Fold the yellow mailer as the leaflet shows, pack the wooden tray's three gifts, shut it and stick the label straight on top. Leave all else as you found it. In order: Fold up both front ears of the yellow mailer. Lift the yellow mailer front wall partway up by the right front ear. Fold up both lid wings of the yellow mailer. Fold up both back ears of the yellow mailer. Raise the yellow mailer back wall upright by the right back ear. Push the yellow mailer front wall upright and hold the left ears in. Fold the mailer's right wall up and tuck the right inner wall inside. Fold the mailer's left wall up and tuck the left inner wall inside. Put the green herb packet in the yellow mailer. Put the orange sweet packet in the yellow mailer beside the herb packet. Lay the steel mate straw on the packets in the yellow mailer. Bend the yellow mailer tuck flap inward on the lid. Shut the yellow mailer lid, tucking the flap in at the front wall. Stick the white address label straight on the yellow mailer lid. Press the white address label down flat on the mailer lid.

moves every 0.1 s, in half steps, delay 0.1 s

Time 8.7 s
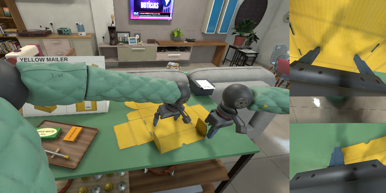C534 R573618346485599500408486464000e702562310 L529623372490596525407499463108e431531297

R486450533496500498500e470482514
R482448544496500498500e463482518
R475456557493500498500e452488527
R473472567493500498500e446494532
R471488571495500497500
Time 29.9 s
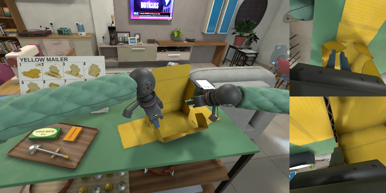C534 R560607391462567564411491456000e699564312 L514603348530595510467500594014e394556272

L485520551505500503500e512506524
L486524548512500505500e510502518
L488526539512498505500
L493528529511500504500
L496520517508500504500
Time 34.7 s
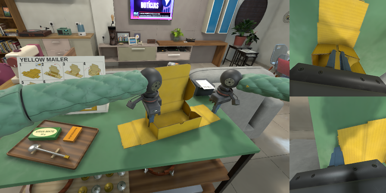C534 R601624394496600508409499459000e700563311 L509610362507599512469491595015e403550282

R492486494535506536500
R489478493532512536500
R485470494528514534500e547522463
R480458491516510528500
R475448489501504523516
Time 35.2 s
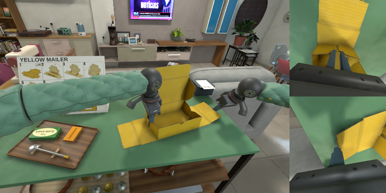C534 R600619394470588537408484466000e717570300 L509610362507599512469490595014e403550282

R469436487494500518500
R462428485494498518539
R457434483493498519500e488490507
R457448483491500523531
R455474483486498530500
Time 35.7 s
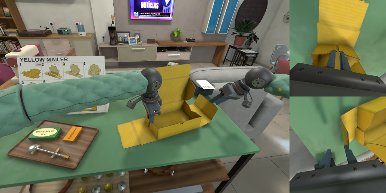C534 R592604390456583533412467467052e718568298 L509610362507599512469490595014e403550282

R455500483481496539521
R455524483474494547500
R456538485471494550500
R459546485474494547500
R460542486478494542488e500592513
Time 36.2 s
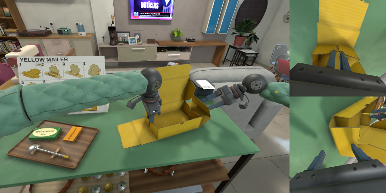C534 R580607386427566516432431475084e719582300 L509610362507599512469491595014e403551282

R464526485485492528500e490560513 L502536499501500502500
R470508486492492512470e484528518 L502536499505500503500
R474500488497496500500 L500536500505500503500
R482488494501498494500 L500536500505500503500
R491500495501500494500 L500536500
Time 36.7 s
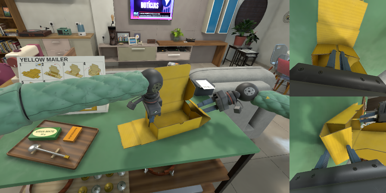C534 R573610383417555506445419479054e718594303 L510610362506599515469487594014e403549282

hold
hold
hold
R499502498502500496500 L500534500504498502500
R499504498504500492496 L500534500508498504500
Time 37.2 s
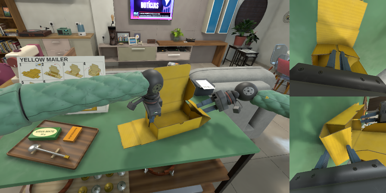C534 R573610383418556506444420479054e717593304 L510610362506598517470486594014e403549282

R499506498504500489500 L500534500509500505500
R499504498504500489492 L500534500507500505500
R499500498506500482500
R497492497511500473500
R488482495512500464500
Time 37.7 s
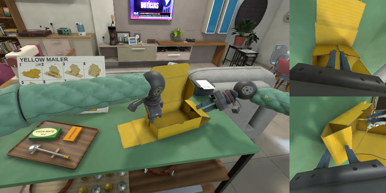C534 R573611383425566509434428476046e716588305 L510610362504598521470481593014e402548281

R480474491514500460500e454416526
R466474487515500456500e438406531 L501536502496498498500
R456480482517498452500e427406535 L504536502491498495500
R456488485521500454500e425414531 L501536502488500495500
R460492486524502457500e425416526 L500536500488500495500
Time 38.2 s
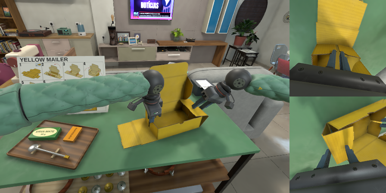C534 R567606381453586519414461468046e705567310 L510610362506598517469486594013e403549282

R466508487527502457500 L500536500490500498500
R471520487528502461500
R481518490519502476500
hold
hold
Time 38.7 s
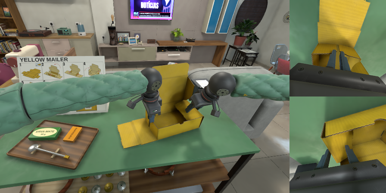C534 R561608379481590539406495466046e689549314 L510610362508599512469491595013e403549283

hold
R499528511507500496496
R502552524516500494492 L497534500
R507562530520500499500 L497520500
R510552528517500504461 L498508501
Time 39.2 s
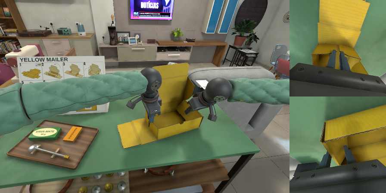C534 R561614381483588545406500466038e688550315 L509610362508599511469492595013e403549283

R511530517511500504500 L503506500
L503508497
hold
R502508499501500502497
hold
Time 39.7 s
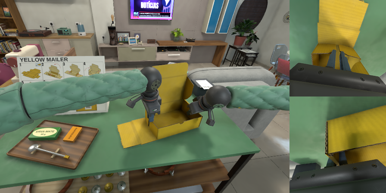C534 R562618385482584550406500465008e690553315 L509609363507599512469491595014e403549282

R502510499e494506505 L501504494500498500500
R502516499 L483484486502498493500
R502526499 L460464476504492486497e458518452
R502534499 L442474471503470487500e450518440
R502542499 L436500470498444491495e459518448
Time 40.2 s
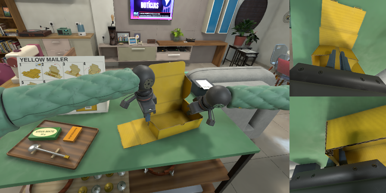C534 R562618385481584550406500465009e690552315 L503605359513598514464491593014e398551277

R502544499501502502508 L439524473491426495500e471518462
L442530478486418499500e480512473
L443534475484412500500e482512476
R503534500 L444532474484412503500e485510479
R501524502503500500500 L443528472486414502500e488506479
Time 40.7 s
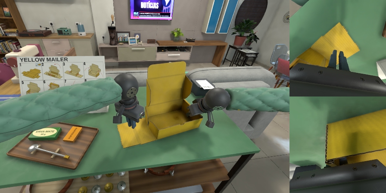C534 R562621384482585550406500466009e690554315 L488612353506599512413500548009e389555265

L443530472486412502491
L443532472486412502500
L447530474486416502500
L469516484490448501500e494510492
L491504495496482501500e501496502
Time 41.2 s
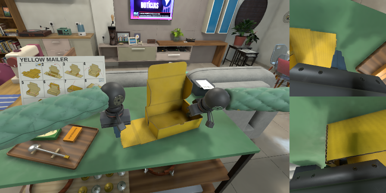C534 R562621384482585550406501466009e690553315 L473620346500600501403500475000e384559257

hold
hold
L502498499500500500500
hold
hold
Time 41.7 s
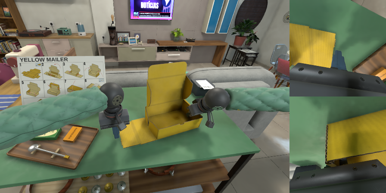C534 R562621384482585550406500466009e690553315 L472621346500600500404500472000e384559256

hold
L503512500
L504526505
L509522505
L515506506
L514498504
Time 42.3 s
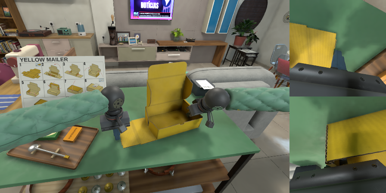C534 R562621384482585550406501466009e690553315 L473624347500600500404500472000e384560258

L507496502504500499500
L507494502521500501500
L506492501538500502500
L507488499550498500500e474524454
L510484499554494496500e472530448
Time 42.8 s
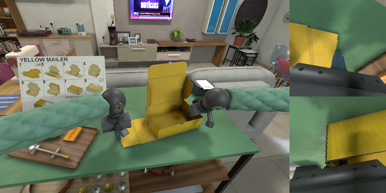C534 R562621384482585550406501466009e690553315 L474624347498599512404502472000e383561255

L514476501549488493500
L515470503543486493500
L519458505531490487500
L522448505517496483516
L529434507509500482500e502490496
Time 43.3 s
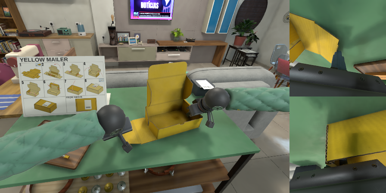C534 R563621384482585550406501465009e690554315 L476618348499587549408518466000e377567245

L537426511506502482540e509474505
L546432514507502481526
L546448514508500478531
L544474515509502467500
L544496515511504457521
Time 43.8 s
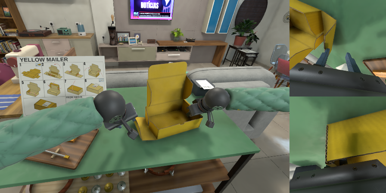C534 R563621384482585550406500466009e690554315 L485603351513583555412536468063e378564244

L544522515512506449500
L546536514511506444500
L543544514511506447500e486552486
L539540512511506454488e490540491
L536524509506508469500e498520507
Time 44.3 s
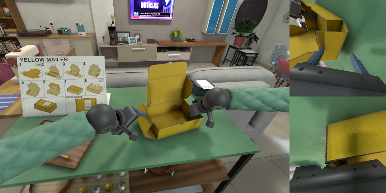C534 R563621384482585550406501466009e690554315 L496608355549563560435573476084e374576240

L532508507498508486470e506498523
L526496507496506498500e513480531
L519492505497502505500e510482528
Le508488519
L504496499
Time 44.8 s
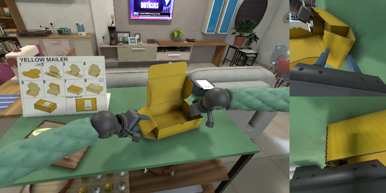C534 R563621384482585550406501466009e690554315 L503610358560556558444581480054e375577243

hold
hold
L502506499498500510496
L502512499494500518492
L503504500492500525500
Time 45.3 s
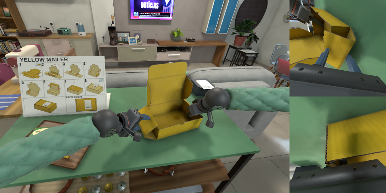C534 R563621384482585550406501465009e690554315 L503611358558558558442579479054e375576244

L503492500489500530500
L510482502487500537500
L519476505486500540500e552416569
L530472508486500546500
L535476510484500547500
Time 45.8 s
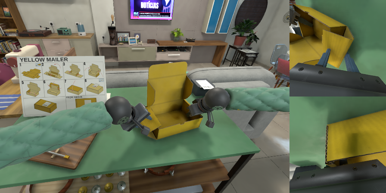C534 R563621384482585550406500465009e690554315 L504609358540577551424558472046e382563255

L539482512486498548500
L539492512491498549500e600400586
L536508509494498549500e603410580
L528524508497498549496e602426576
L505542512502498540500e574460561
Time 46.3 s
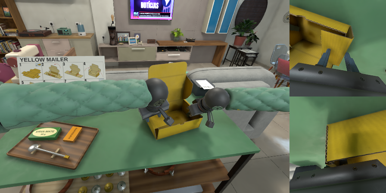C534 R563621384482585550406501466009e690553315 L513606361503591542408518467046e404537275

L486552517510498528492e539490540
L472556516516500516500
L473548512516500510462e493534519
L482528507511500504500e489532515
R503520503 Le497520513
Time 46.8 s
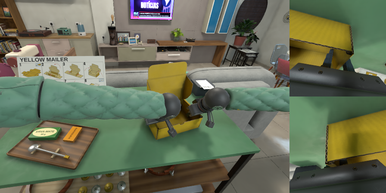C534 R562621384482585549406500466009e689553316 L511617365482585550406500466024e413534284

hold
L500518503500500503497
hold
hold
L498526504
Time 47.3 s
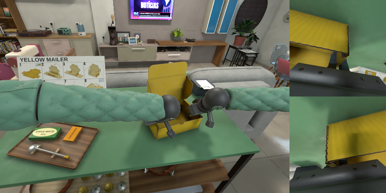C534 R563621384483585549406500466009e689554316 L510617365481584551406500466009e412535284

L498534504
L498542504500498500508
L498548504
L498530501
hold
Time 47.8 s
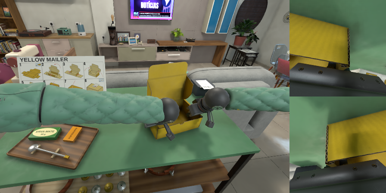C534 R563621384483585549406500466009e689554316 L510621365481584550406500466010e412537285

hold
hold
R502498499500500500500 L502498499500500500500
hold
hold
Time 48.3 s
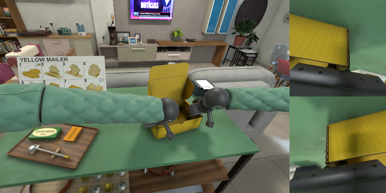C534 R563621384483586549406500466009e689553316 L510621365482585549406499466009e412537285

hold
hold
R502496496500500500500 L502496496500500500500
hold
hold
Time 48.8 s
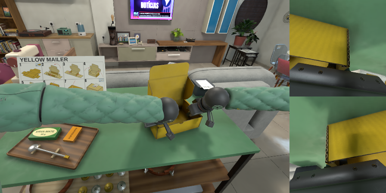C534 R563621384483586549406500466009e689553315 L510621365482585549406500466009e411537284

hold
R503496497500500500523 L503496497500500500523
hold
R502498499
hold
hold
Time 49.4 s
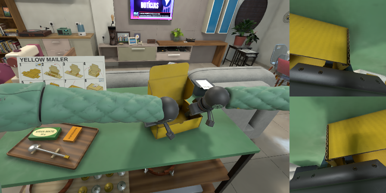C534 R563621384483586548406500466032e690553315 L510621365482585549406500466032e411537284

R502478490507498502500 L504476489504498502500
R505448478508498504500 L506444476
R510418468 L510414465504500502500e502472477
R513402466501500502520 L511400463501502502504e501464470
R523420481487498506500 L479414468498514501500e469492450
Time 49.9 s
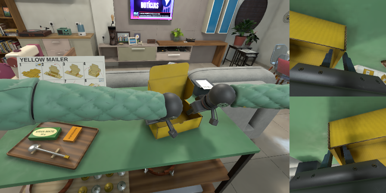C534 R563612381481584551406500465032e692549312 L511611361481584551406500466032e411533280

R538456502467496514540 L434448480493534504508e424538428
R552494525451494523537 L395480489491548505500e395580411
R558512535444492526526 L380494493489554506512e391598403
R542518548451494523500 L379498492491556508500e405602405
R517518564467496517500 L380498490491556508516e422600409
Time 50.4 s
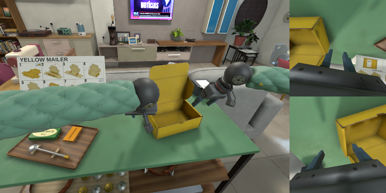C534 R573602383468592523409477465090e702555308 L493599356494586550400496496032e391544259

R484516578482498510500 L379496489491556508500e437594418
R467518585 L379498489491556508505e451588429
R469512562 L379498489491556508500e463576437
R487506529 L378498487491556508504e473568449
R501498504 L379494486491556508500e481552459
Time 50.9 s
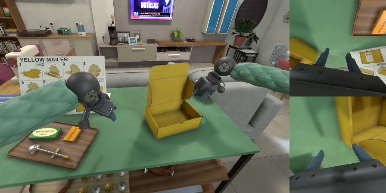C534 R571607401460591507412464469090e692564318 L461599354513590541411492545053e374569235

L382494486491556508504
R503498497 L378496487491556508500
L376500489489556509505
L375500487489556509500
L378496487492556509505e501498504
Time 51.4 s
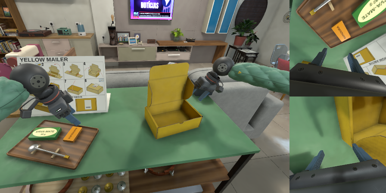C534 R570607402460591508412464468090e691564318 L428599351524594523445494583066e370582225

L375498487491560510500e503488510
L379502486489562509500e505482519
L402530488491548508500
L438564494497524505500
L469562497498508504500
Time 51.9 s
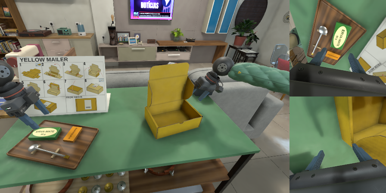C534 R570607402460591508412464468090e691564318 L397602348525597503492499600071e370582225

L490530498
hold
hold
hold
hold
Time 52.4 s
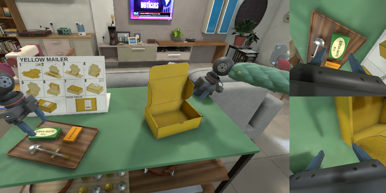C534 R570607402460591508412464468090e691564318 L393610348524597501496500600071e369585224

hold
R502496496
hold
R503496497
hold
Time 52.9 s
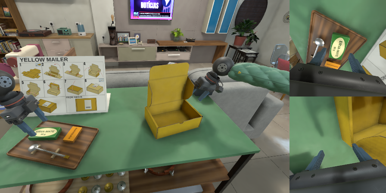C534 R570607402460591508412464468090e691564318 L393610348524597501496500600071e369585224

hold
L502514499500500500497
L502534499
L500544497
L502540499
L503524497
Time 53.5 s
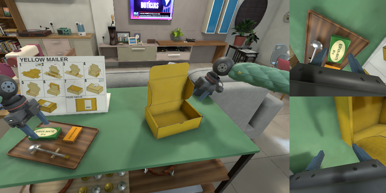C534 R570607402460591508412464468090e691564318 L393616348524597501496500600068e369587223

hold
hold
L502494499500500500497
hold
hold
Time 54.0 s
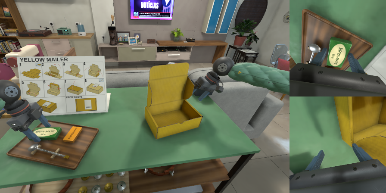C534 R570607402460591508412464468090e692564318 L393620348524597501496500600067e369588223

L502498496500500500497
hold
L502496499501500502497
hold
L503496497500500500497
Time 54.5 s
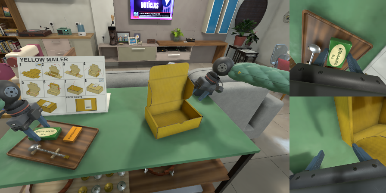C534 R570607402460591508412464468090e691564318 L392620348524597501496500600059e369588223

hold
L502496499500500500497
L502496499
hold
hold
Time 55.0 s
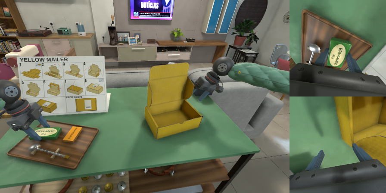C534 R570607402460591508412464468090e691564318 L393620348524597501496500600056e369588223

hold
L507448496
L522406495500494500500
L563406494500470500500
L604440494500444500500e502482506
L624470493500434500500e502484506
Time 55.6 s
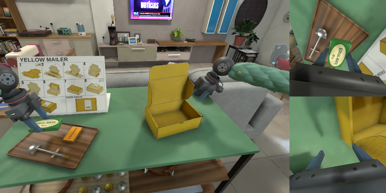C534 R571607402460591508412464468090e692564318 L401606348523597504482500598056e369585224

L634480492502430499500e503482510
L637488493502428499500e507474520
L634486492502430499500e510464531
L639486491499430498500e513450541
L634486490499430498500
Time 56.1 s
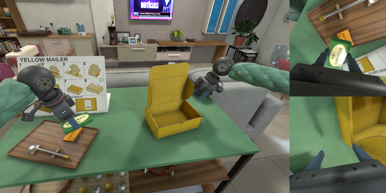C534 R570607402460591508412464468090e691564318 L435602346516597518427499568056e370580226

L634486490502430499500
L634488490502430499500e535420570
L633488491500430497500e545408579
L637486490500428497500e559396589
L633488491499430498500e569396596
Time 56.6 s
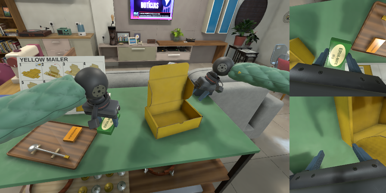C534 R570607402460591508412464468090e691564318 L470599344502597524401500512056e377562241

L634488495500432500500e584392601
L632490505502448499500e593402602
L624494514502468499500e593420597
L620496525e598434598
L616500533e597450594
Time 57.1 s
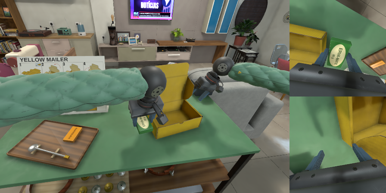C534 R571607402460591508412464468090e691564318 L503598346491597523406499467056e399536265

L617500538e601460596
L608502545e597472588
L575508568e581494581
L538514586e559512568
L508510563
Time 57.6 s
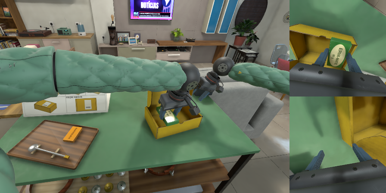C534 R571607402460591508412464468090e691564318 L528600360491597523406499466056e422525286

L498502525
R499494496 L497494503502500499500
hold
L499502498
L497534505
